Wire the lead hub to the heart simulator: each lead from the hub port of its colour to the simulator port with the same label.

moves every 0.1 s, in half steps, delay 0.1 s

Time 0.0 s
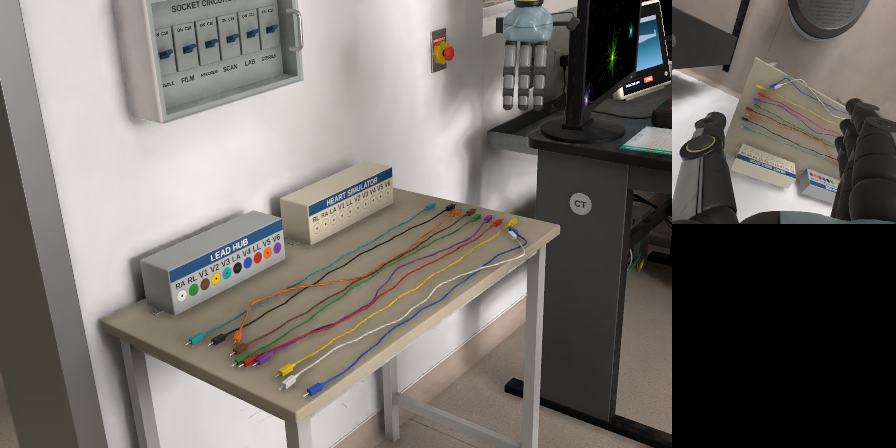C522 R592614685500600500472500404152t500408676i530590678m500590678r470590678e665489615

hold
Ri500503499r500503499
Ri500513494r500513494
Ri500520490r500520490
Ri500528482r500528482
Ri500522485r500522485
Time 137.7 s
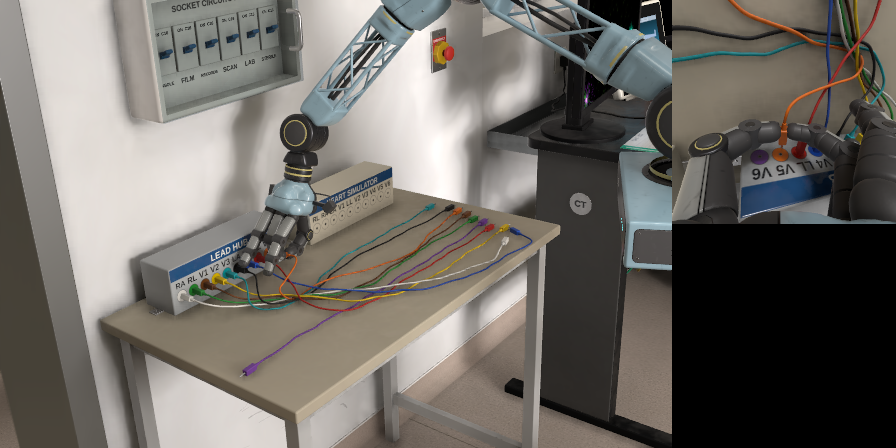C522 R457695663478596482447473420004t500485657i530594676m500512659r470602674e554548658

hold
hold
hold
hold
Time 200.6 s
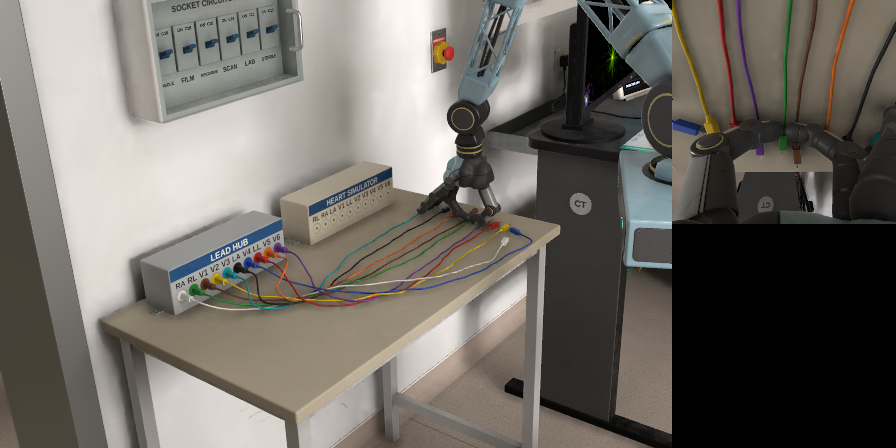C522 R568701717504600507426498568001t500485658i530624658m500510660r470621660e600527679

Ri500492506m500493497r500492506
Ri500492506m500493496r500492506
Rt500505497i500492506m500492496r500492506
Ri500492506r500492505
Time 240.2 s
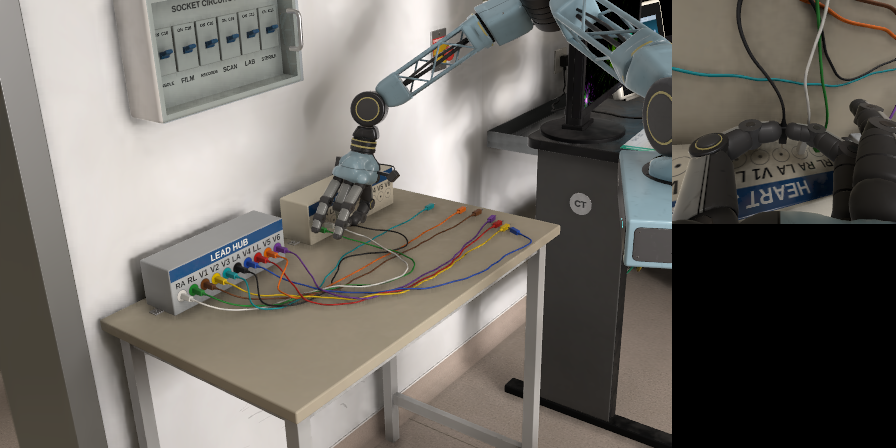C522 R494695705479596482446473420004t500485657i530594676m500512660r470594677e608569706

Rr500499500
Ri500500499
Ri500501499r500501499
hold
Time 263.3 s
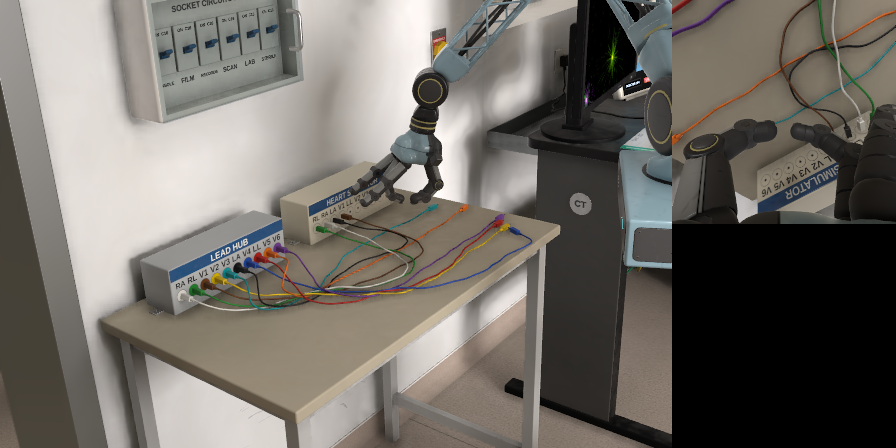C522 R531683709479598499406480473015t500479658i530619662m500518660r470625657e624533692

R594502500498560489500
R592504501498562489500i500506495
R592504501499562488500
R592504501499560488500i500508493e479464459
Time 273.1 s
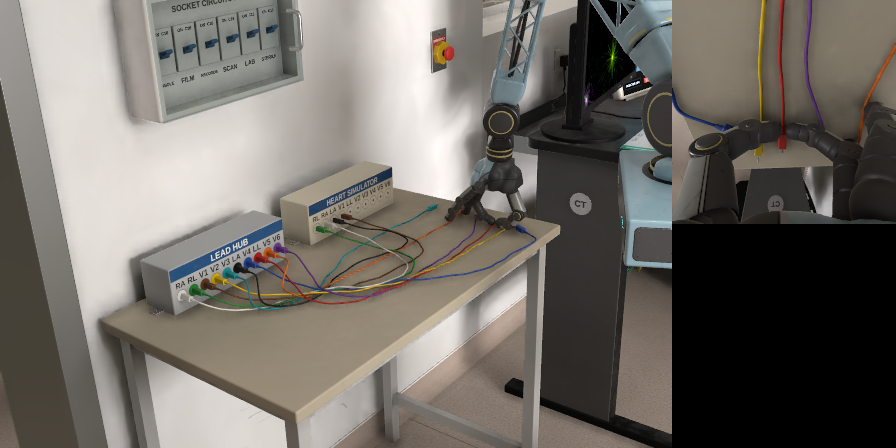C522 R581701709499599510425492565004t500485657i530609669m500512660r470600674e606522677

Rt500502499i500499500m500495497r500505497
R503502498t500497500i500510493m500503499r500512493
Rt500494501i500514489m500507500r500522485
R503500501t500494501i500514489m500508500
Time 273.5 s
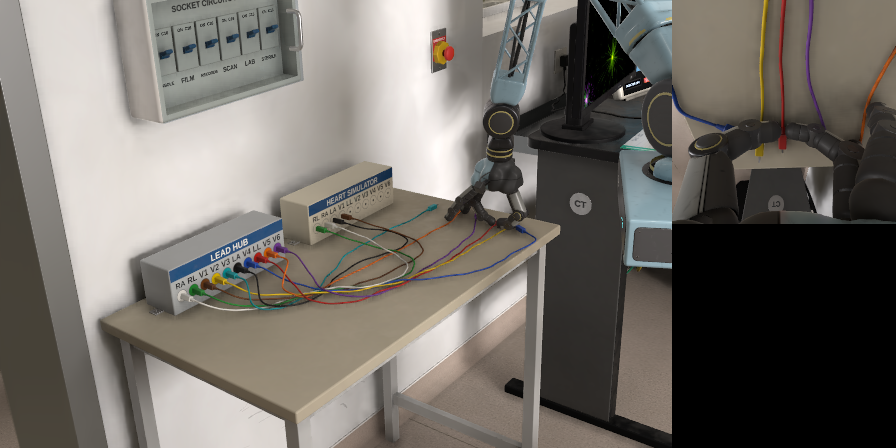C522 R582701708499600510424493565005t500484657i530614666m500512659r470607670e606522677

R503500505t500494501i500509492r500514489
R504500507499500498500i500504497
R506502506t500496500m500501500
R505502504
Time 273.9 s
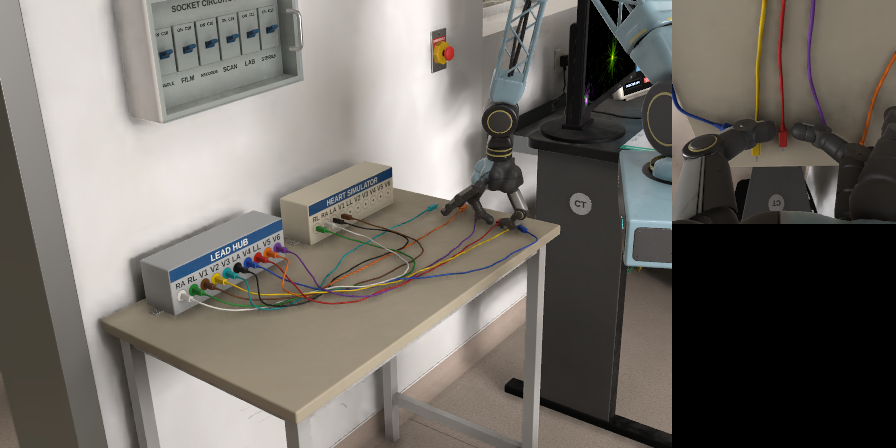C522 R582701709501600509424495565018t500478658i530626656m500519660r470624657e607522678

R502504503t500498501
hold
hold
Rt500500501
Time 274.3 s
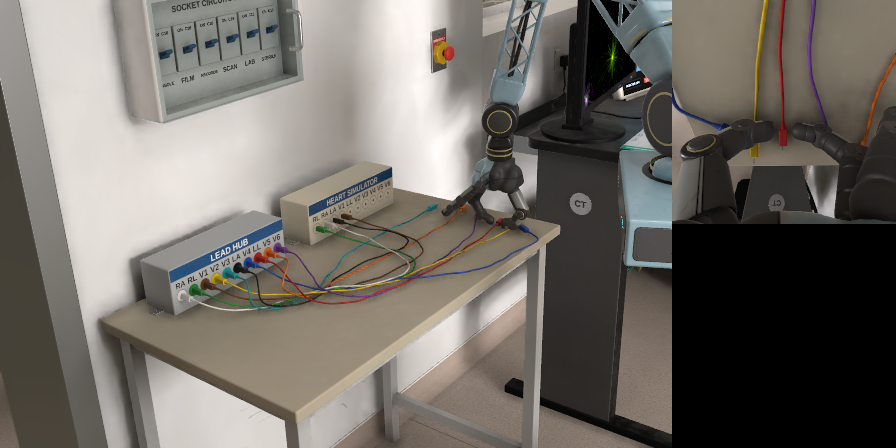C522 R583701710501600509424495565019t500477658i530625657m500519660r470624657e608523679

Rt500502501m500498500
Rt500505500m500495500
Rt500505500
R500502500t500505500m500495500
Rm500495500
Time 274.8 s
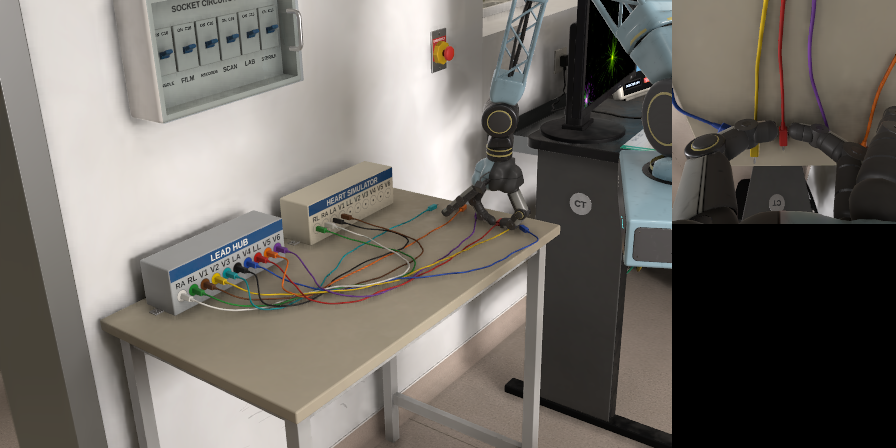C522 R583701710501600509424495565010t500481657i530625657m500515660r470624657e608523679

Rt500503501m500495500
Rt500500499m500497499
R500502500t500503498i500497503m500493496r500495504
Rt500506497i500492507m500489494r500493506
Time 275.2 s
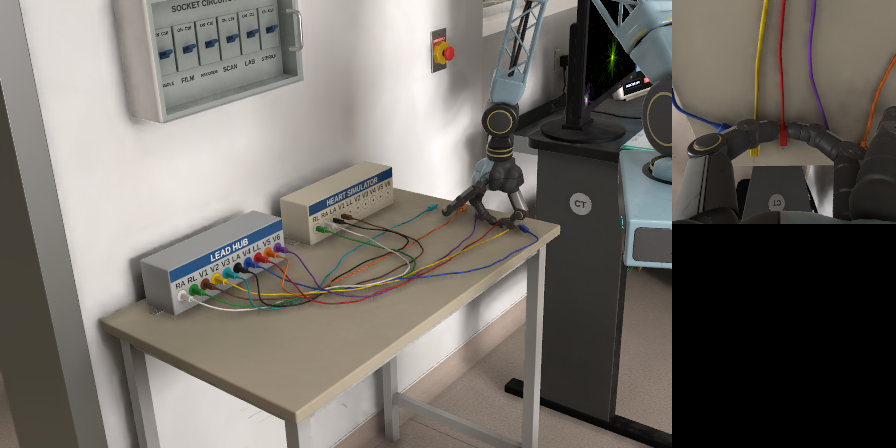C522 R583701710501600509424495565007t500482658i530625657m500513661r470624657e608522679

Ri500491507r500493506
Ri500491507r500492506
Ri500492506r500492506
Ri500492505
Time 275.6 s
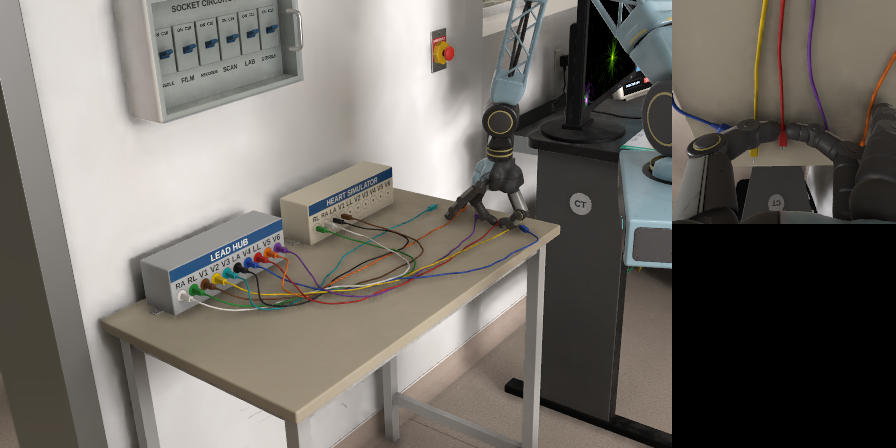C522 R583701710500600509424494565006t500483657i530615665m500512660r470620661e608522679

Ri500492505r500492506
Ri500492505
Ri500492505r500492506
hold
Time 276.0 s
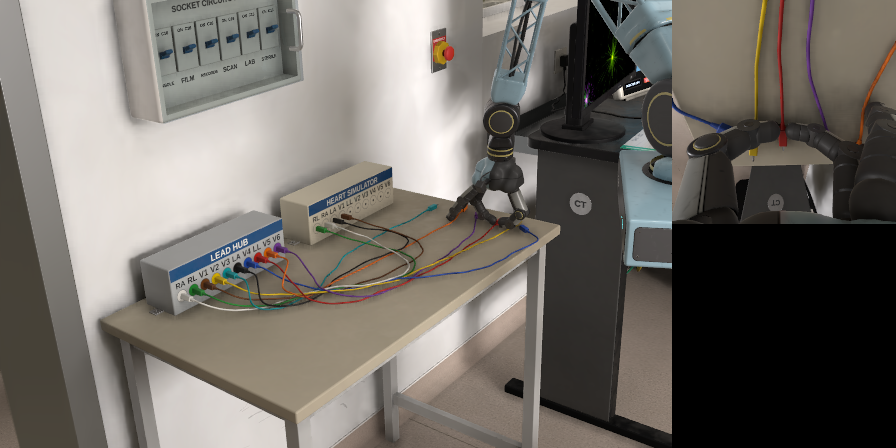C522 R583701710500600510424493565006t500483657i530610669m500512660r470617663e607522678

Ri500492505r500492505
Rt500506497i500492505m500489495r500492505
R502500496t500510494i500493504m500483490r500492505
R502492496t500514492m500478486r500492505
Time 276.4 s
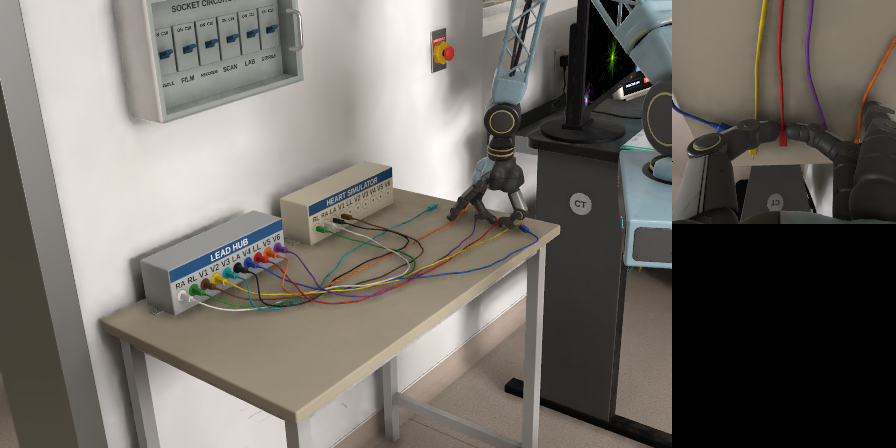C522 R583701710499599510424493565005t500483657i530607670m500512660r470614665e607522678

R499478498r500492505
R493464500496496498500i500494503r500492505
R476452500498484501500t500512494i500495503m500481488r500492505
R454448497498468504500t500508496i500494503m500486492r500492505
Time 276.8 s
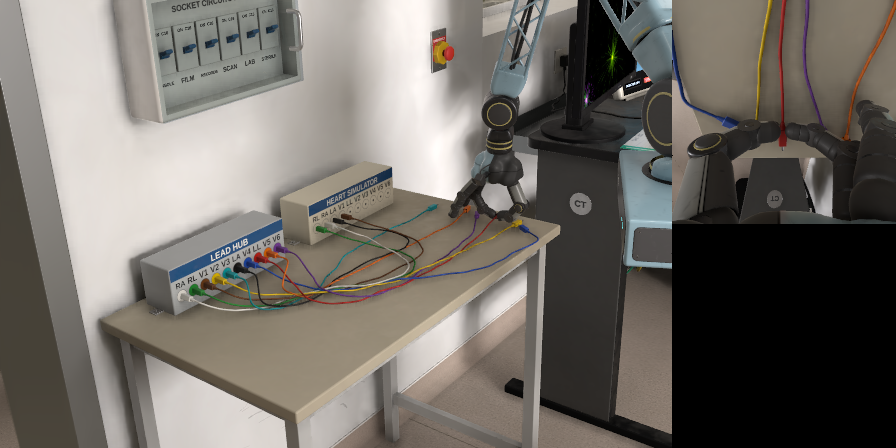C522 R582696710500600509423494564004t500484657i530600674m500512660r470606670e611519677

R430456496500452507500t500509495m500484491r500491504
R412466499498442508500t500511494i500498500m500482489r500492504
R401480497498438511500t500512494i500499500m500480488
R395486498498436511500t500513493i500499500m500478486
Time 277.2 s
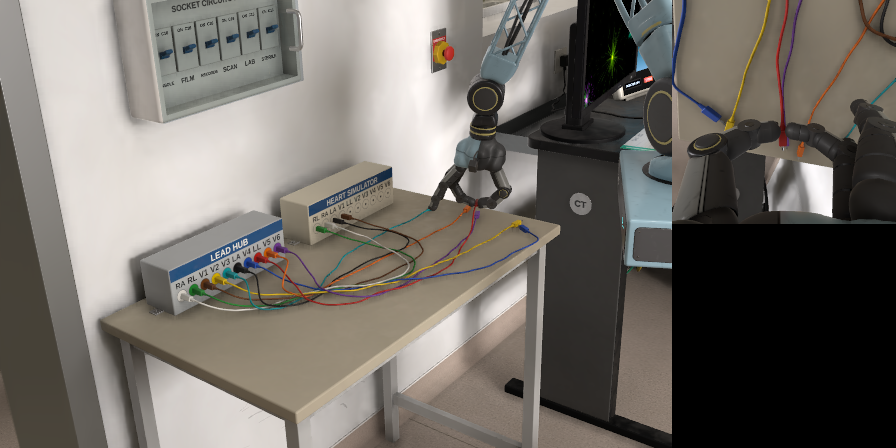C522 R567688709493599507406491534005t500484657i530595676m500512660r470596675e621517678

R395494498498436511500
R393500499498436511500
R395506501499436513500e524578564
R396508503499436513500e519588564
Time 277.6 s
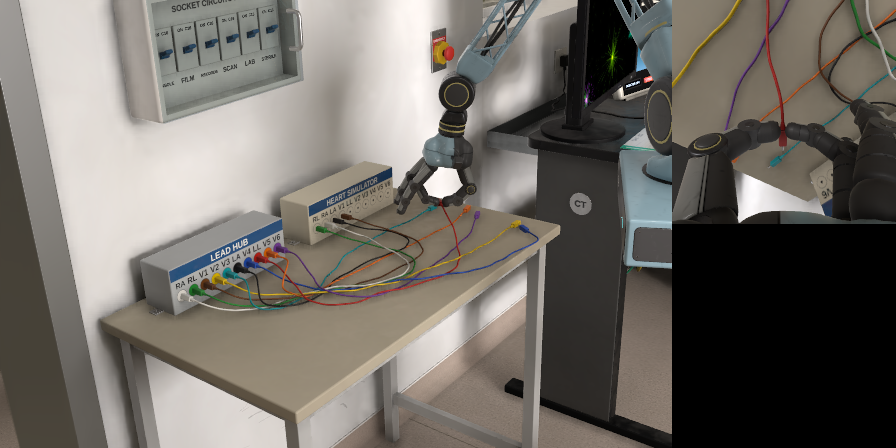C522 R546687709484599500402484490004t500484657i530595676m500512660r470594676e626526687

R397510504499438513500e509596564
R396512507498438511500e498604562
R400516512499438510500e489612558
R403520517501440512500e480612549
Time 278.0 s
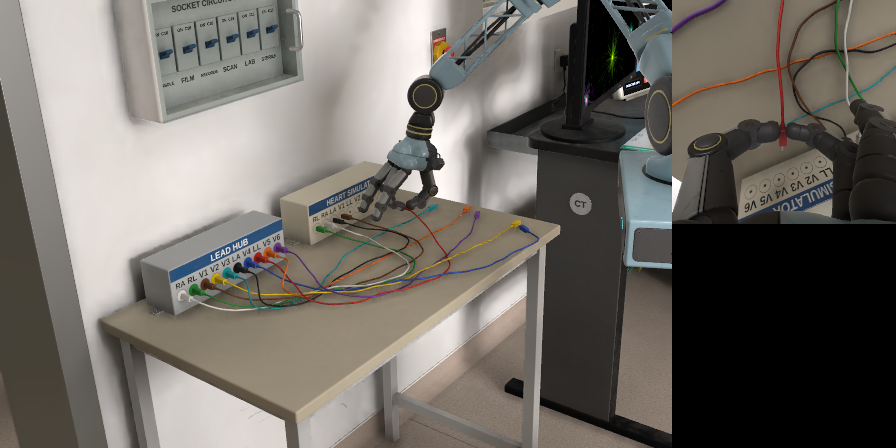C522 R525689710479597490417477450004t500484657i530595676m500512660r470594676e628545700

R414520519499450510500
R430520521500462507500
R449516520501476504500
R465514519501490504500
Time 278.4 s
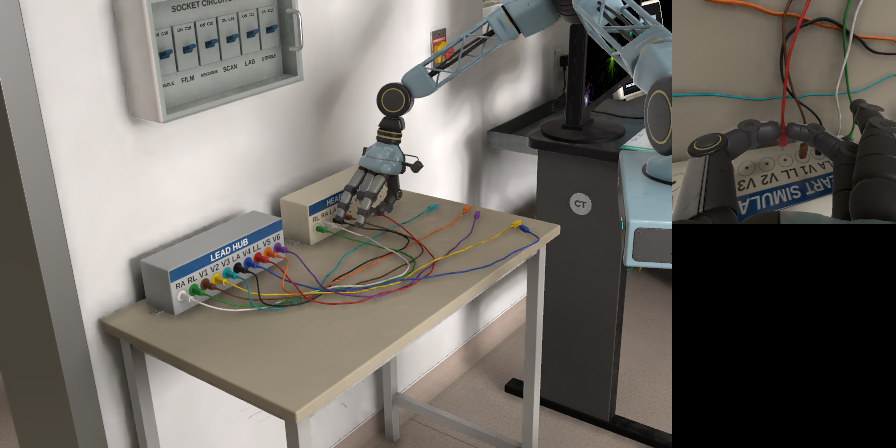C522 R508693714479596483439473426004t500484657i530595676m500512660r470594676e622566708

R478508515
R487504509t500510495i500498501m500483490r500498501
Rt500506497i500497501m500489494r500497501
Ri500498501r500499501
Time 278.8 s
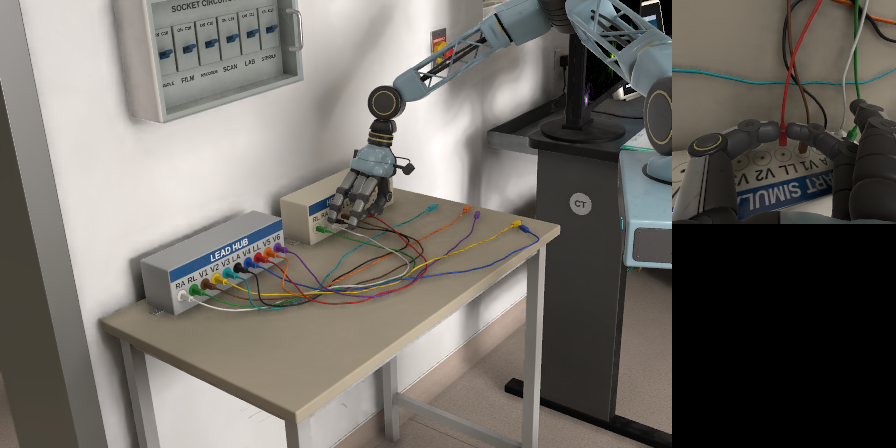C522 R504694716478596482441472424004t500484657i530594677m500512660r470594677e619571709

R500500500
Ri500501500r500501499
hold
R500498500
hold
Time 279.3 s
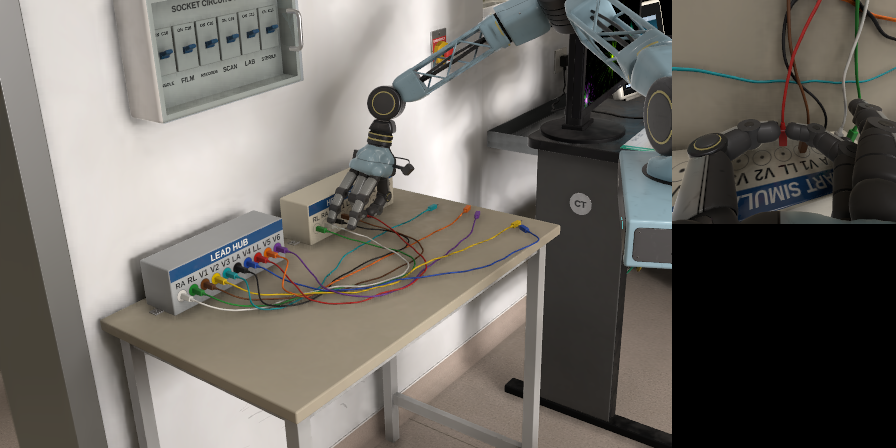C522 R504694716477596482441472424005t500483657i530593677m500512660r470593677e618571709

hold
R500500500
R498500501500498500500
R498500504502496499500
R494498506
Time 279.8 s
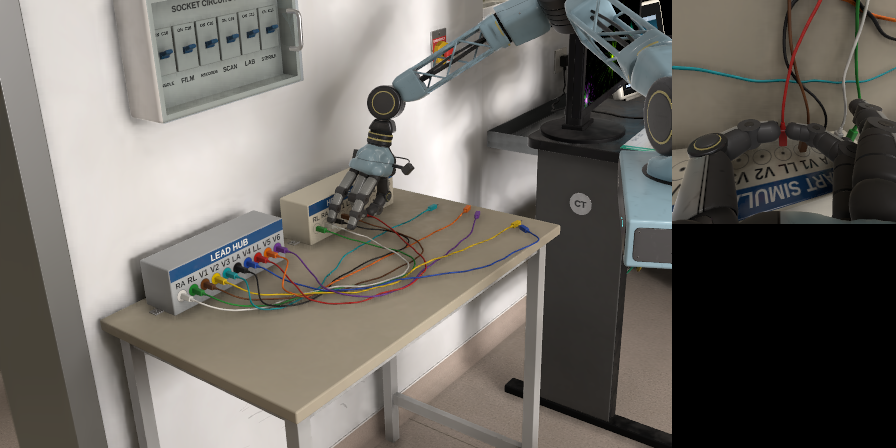C522 R504694717478596482442472424005t500483657i530594677m500512660r470593676e618571709

R493498507
R491500508
R491500508
R490500507
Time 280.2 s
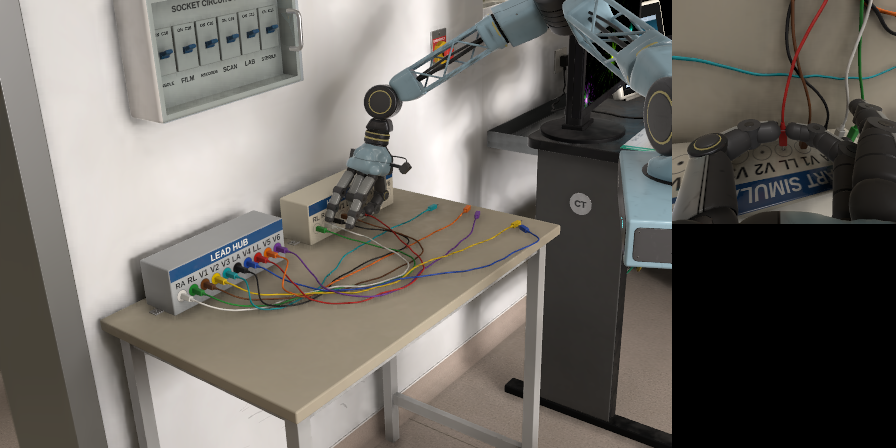C522 R502694718478596482442473423005t500483657i530594677m500512660r470593676e616572709

R488498508t500507497i500501499m500487493r500501500
R488500511t500509495m500484491
Rt500510494m500482489
Rt500512494m500480488
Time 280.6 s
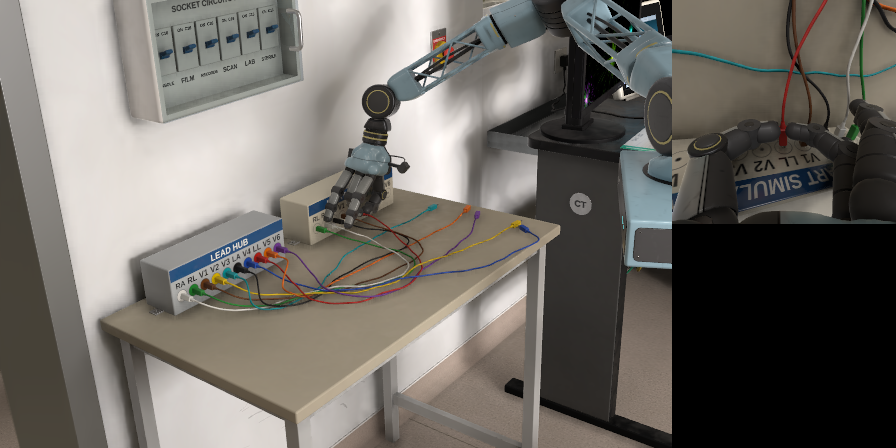C522 R502694719478596482443473423005t500484657i530594676m500512660r470594676e616573709

Rt500513493m500478486
hold
hold
R491500508t500513493
R490500509
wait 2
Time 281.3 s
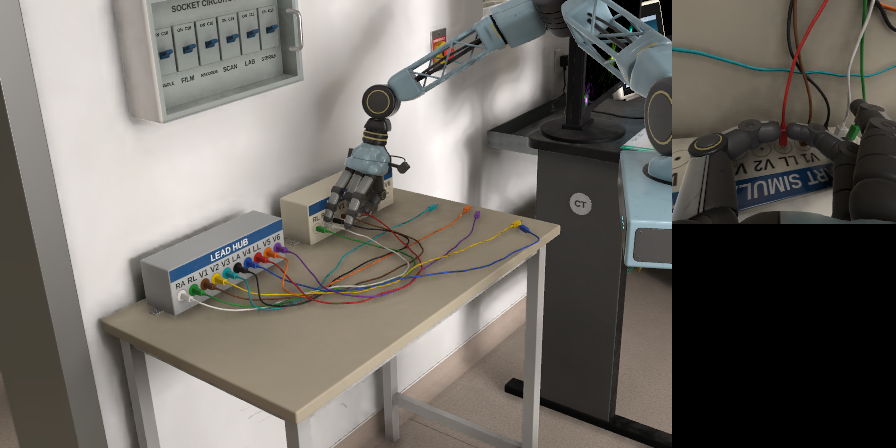C522 R501694719478596483443473422004t500484657i530595676m500512660r470594677e616573709

Rt500507497m500488494
R490500507t500499500m500499500
R495500503m500500501e499510503
R500500500m500500499e502508503
R502500499t500499499m500500499e500500500
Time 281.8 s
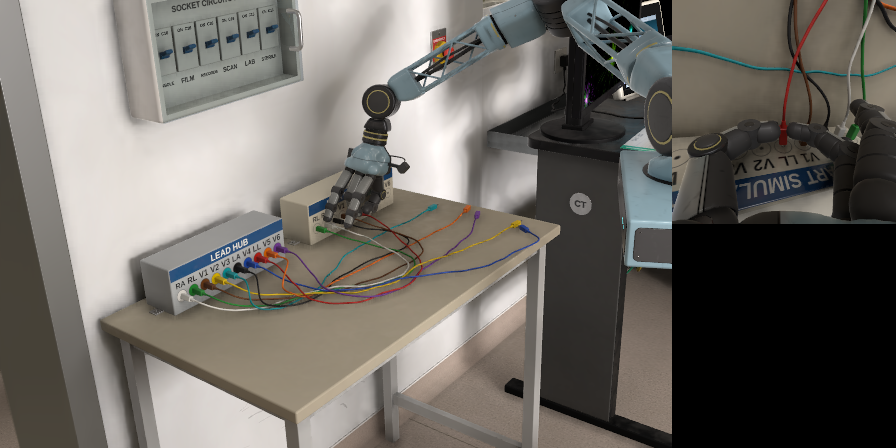C522 R501694719478596483444473422007t500483658i530595676m500514661r470593677e616573709

R502500496m500500499
R503502491t500495500m500504499
R506504484t500498500m500501499
R509504484502494503500
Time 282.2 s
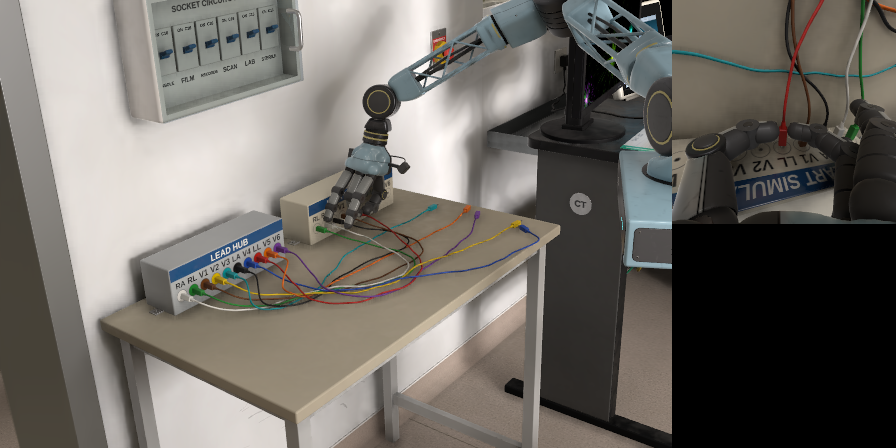C522 R502694718478596483443473423010t500482657i530595676m500515661r470594677e617573709

R508502490506486508500t500502501i500530481m500498500r500531480
R505502497506488508500t500506501m500495500
hold
R499500498t500505500m500495500
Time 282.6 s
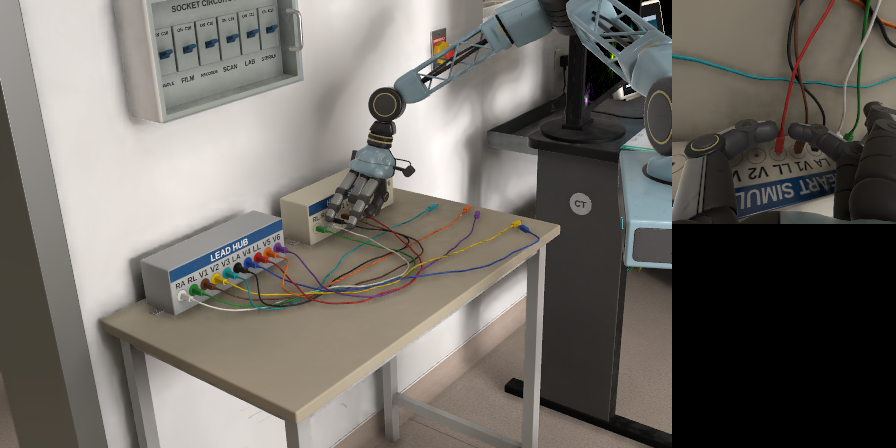C522 R503695716475596484448473419009t500481658i530616664m500514660r470616664e619572710

R500498500t500504500m500495500
R498494504t500504500m500495500
R494492506t500499500m500498500
R490494509t500503498i500499501m500495497r500498502
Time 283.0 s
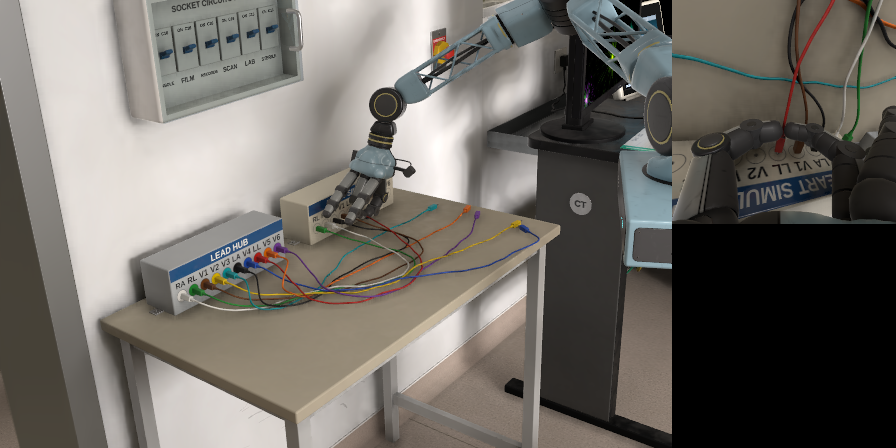C522 R503695716475595484449473419001t500486659i530624657m500510661r470625657e620572710

R485498513t500506496i500494505m500490494r500493506
R478498517t500509494i500493506m500485491
R476498518t500509495i500492506m500486492r500492506
R478494517t500506497i500492506m500490495r500492506
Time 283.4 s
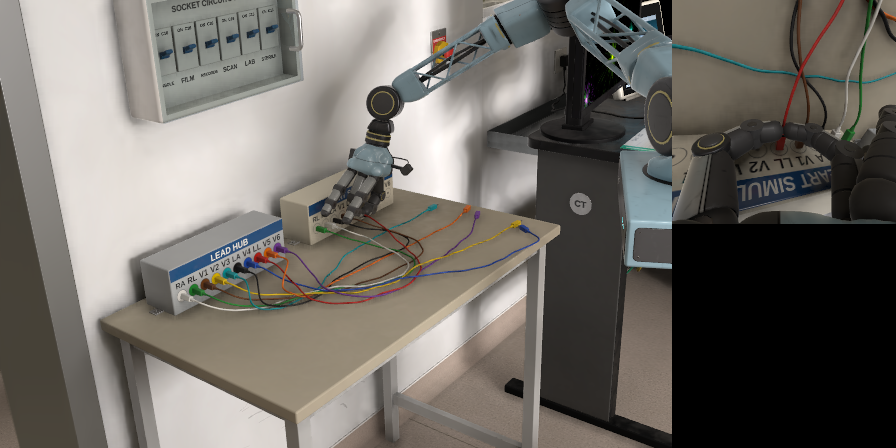C522 R502694717476596483449473419000t500487658i530620661m500509660r470620661e618573710

R480494516t500504498i500492506m500494497r500492506
R487494509t500503498i500492505m500495497r500492505
R495496503i500496502r500497502
R497498499i500500499r500500499
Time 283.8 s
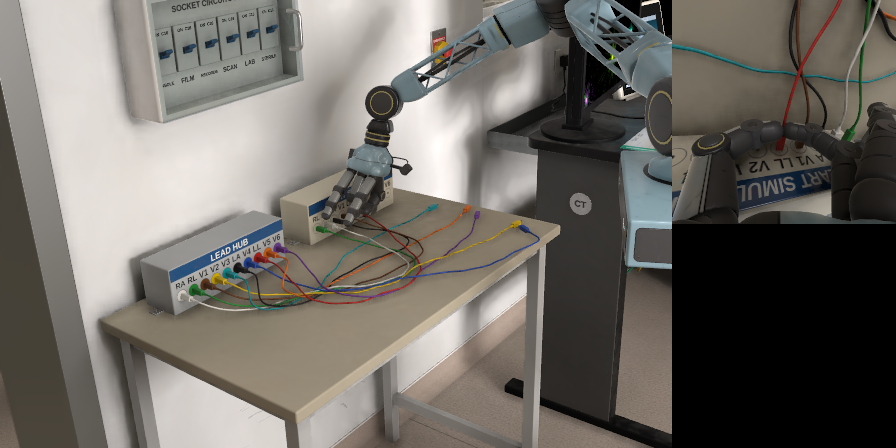C522 R502694717476596484448473419000t500487658i530611668m500509660r470611668e618573709

R499498498
R499498498i500504498r500503498
hold
Rr500502499
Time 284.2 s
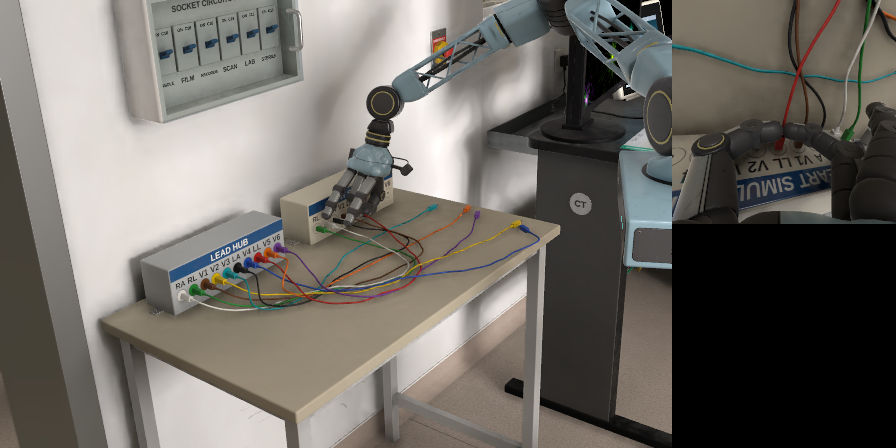C522 R501694717475595484448473419000t500486658i530611667m500508660r470611667e618572709

hold
hold
R502500499t500503499i500501499m500496498r500502499
R503498498t500499499i500506496m500501499r500506496
R506490498t500495500i500510492m500507500r500510493
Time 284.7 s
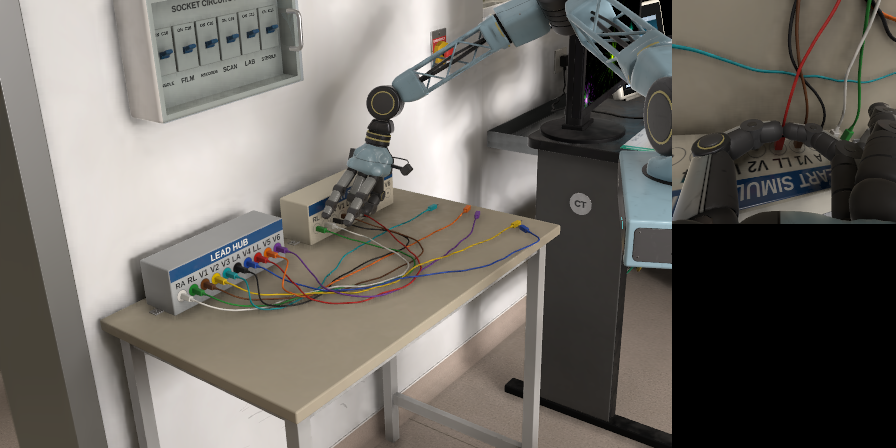C522 R502694717475595484449473419000t500486658i530613666m500508660r470614665e618572709

R511482498t500493500i500510492m500510500r500510492e516494502
R518472495e523480499
R531468489499506498500i500505496e530464494
R553464486499524496500e538434484
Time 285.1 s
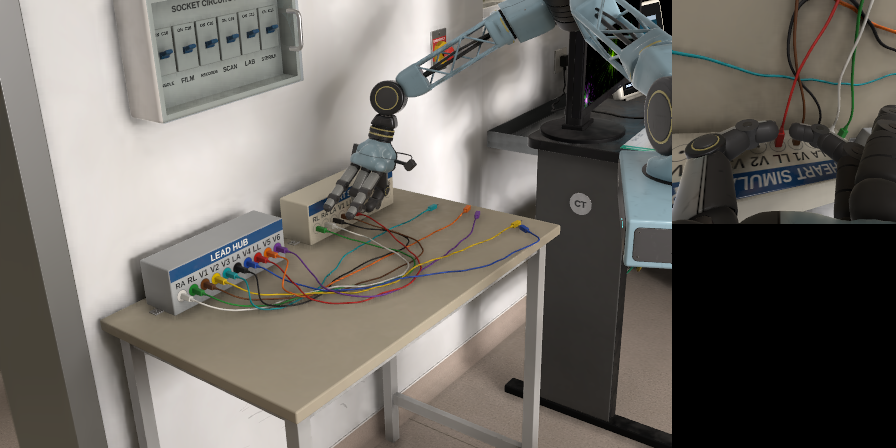C522 R504690716475595484448473419013t500481658i530623659m500517660r470624658e621570709

R574468484498542494500
R592474486499556491500
R604484486498562489500
R608490488498566489500
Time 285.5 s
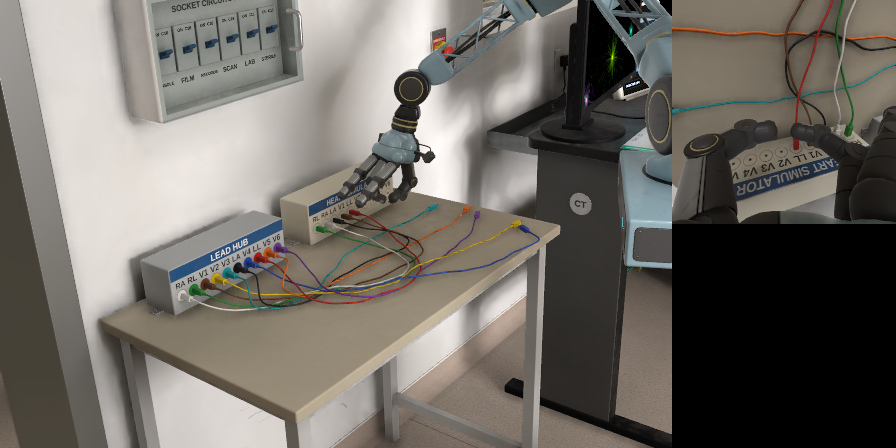C522 R520684714475597491425475439015t500480658i530625657m500518660r470625657e629553704

R610494488498566489500e511400442
R610498491498566489500e500408440
R610502491498568487500e490418439
R608502492498568487500e481426440
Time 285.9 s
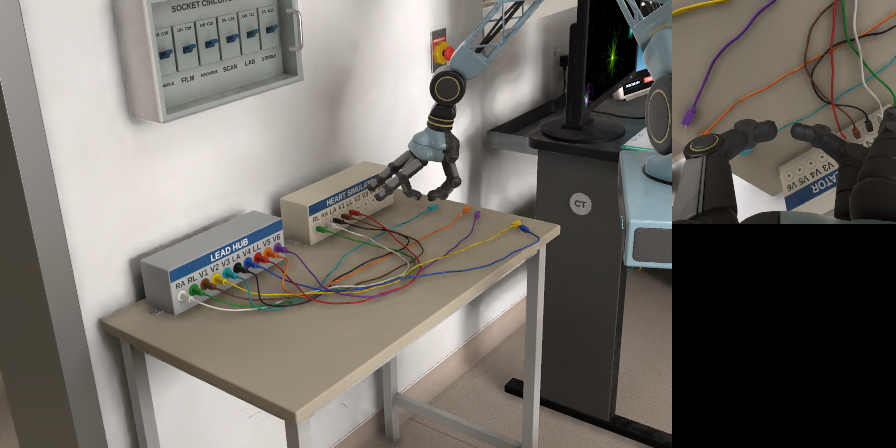C522 R542683712480598501404480480015t500480658i530625657m500518660r470625657e631532692

R608502492498566487500
R608504492498566489500
R608506492498566489500
R605506492499566488500
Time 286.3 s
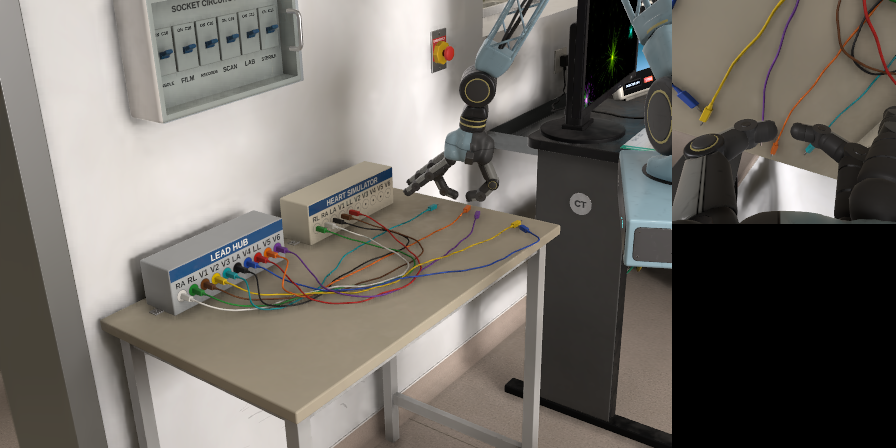C522 R567684710490599508406488532015t500480658i530625657m500518660r470625657e627516678

R599506493498562487500
R586504495498548489500e492482477
R573504497498534494500e505490487
R555502496499518496500e509492492
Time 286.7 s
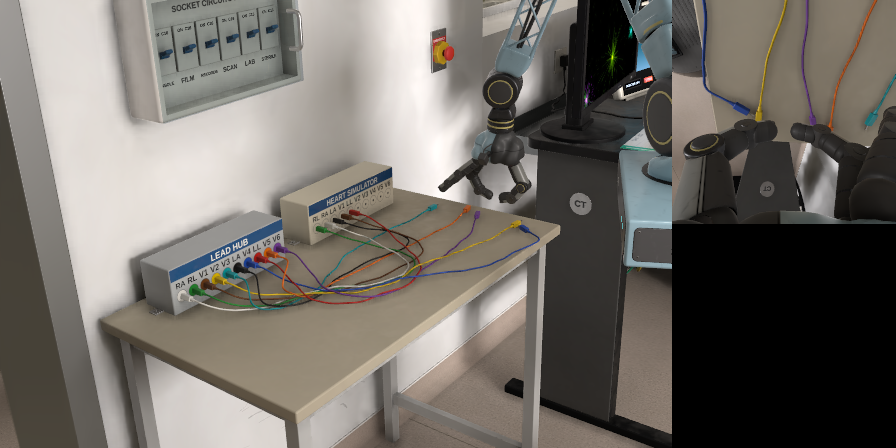C522 R583685709499600508421494561015t500480658i530625657m500518660r470625657e624512673

R535502495
R518502498
R509502499
hold
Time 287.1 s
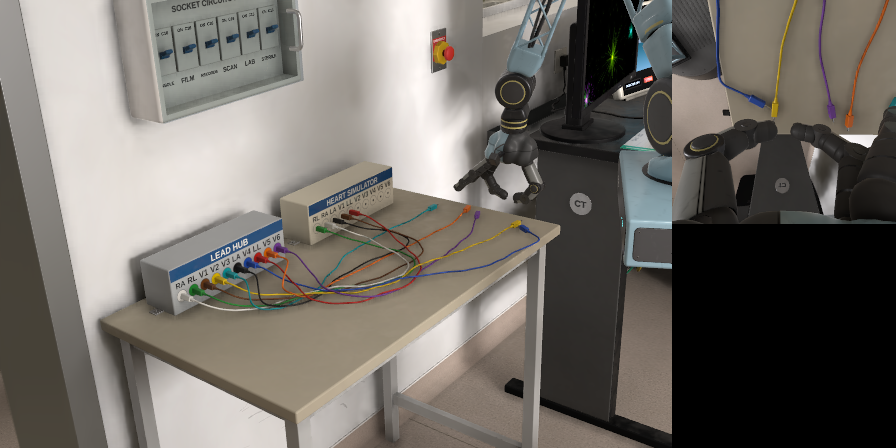C522 R590685709500600508424495565015t500480658i530625657m500518660r470625657e626511672

R500500500
hold
hold
hold
R501520494498504497500
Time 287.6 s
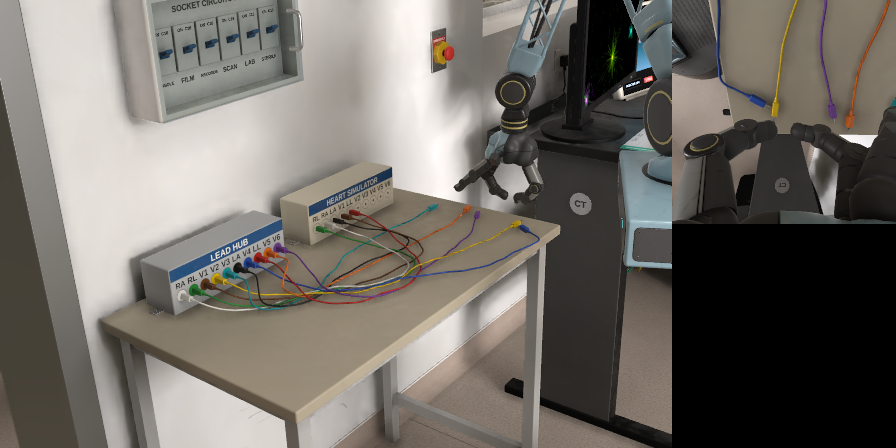C522 R590685709501600508424495565015t500480658i530625657m500518660r470625657e626511672

R503540493494508492500
R502550492491510490500
R499544496492508491500
R502538496497506495500
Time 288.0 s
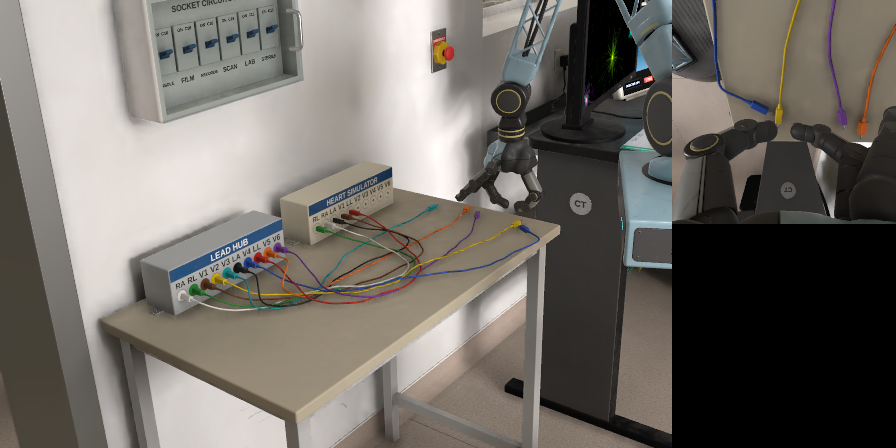C522 R591692707505600505427501568015t500480658i530625657m500518660r470625657e621516676

R501532497
R500524500
R500516500
R496508505
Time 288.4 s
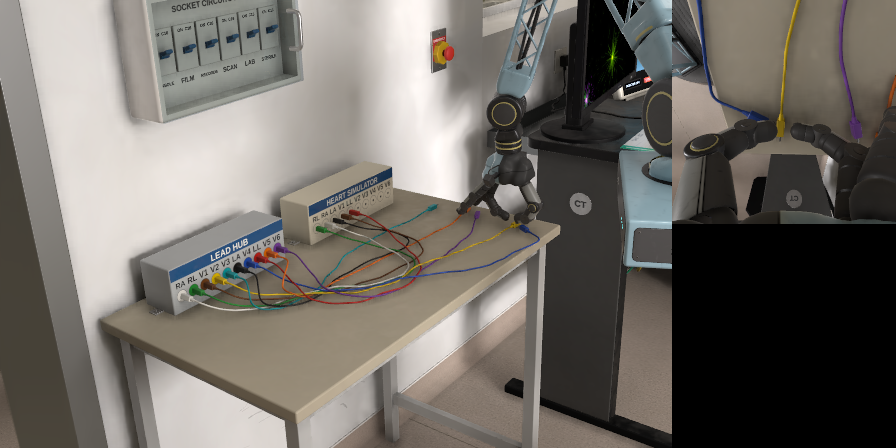C522 R591698707508600503429503570015t500480658i530625657m500518660r470625657e616521680

R490502509
R484504516
R479502519502500503500e504510509
R476502521504500507500
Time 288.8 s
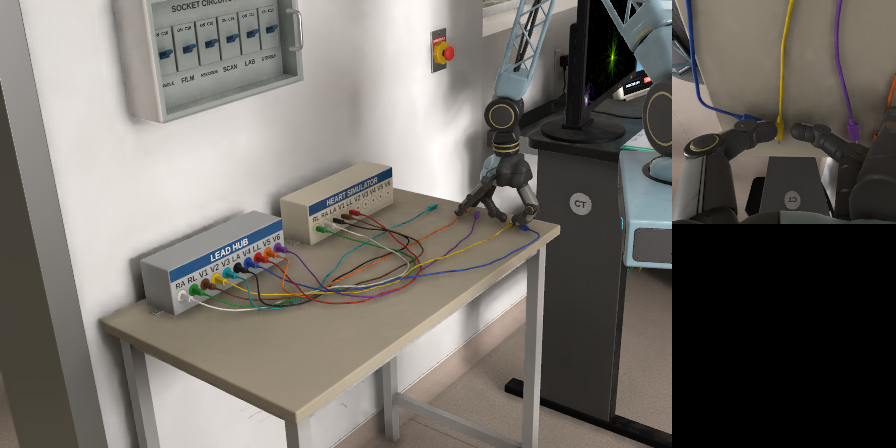C522 R589700709508600503429503570015t500480658i530625657m500518660r470625657e616522681

R478502522508500509500
R479502519508500509500
R484502516506500506500
R494504506
